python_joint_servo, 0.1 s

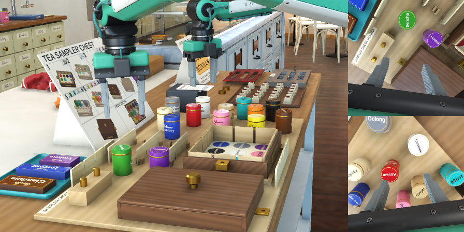R joints 95 49 -98 90 -87 86 -102, 644 -311 139, 0 0 -100, -60 -80 0, 64. L joints 110 32 -118 83 110 -77 -19, 675 204 178, -1 0 -100, -90 -44 1, 61. Torso joints 557. Base. Camera 231 1196 451, 31 -92 -26, -95 -31 -3
right.servo_j([1.653, 0.850, -1.707, 1.571, -1.514, 1.493, -1.786])
right.gripper.move(0.064)
left.servo_j([1.924, 0.552, -2.051, 1.443, 1.920, -1.340, -0.339])
left.gripper.move(0.061)
torso.move(0.557)
base.move(0.000, 0.000, 0.000)

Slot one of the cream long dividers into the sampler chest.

right.servo_j([1.649, 0.857, -1.709, 1.568, -1.516, 1.489, -1.778])
right.gripper.move(0.061)
left.servo_j([1.849, 0.448, -2.033, 1.272, 1.920, -1.333, -0.558])
left.gripper.move(0.055)
